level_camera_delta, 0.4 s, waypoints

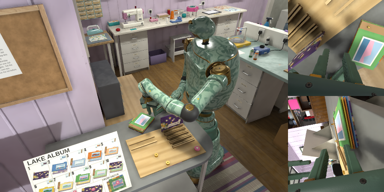R 28 879 1015, -79 18 -58, 10 98 16, 32. L 2 785 891, 14 99 1, -85 12 51, 28. Base. Camera 936, -4 59 81, 100 7 0

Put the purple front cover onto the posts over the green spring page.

R500500500500500500500 L544485495504558496500 B500500500
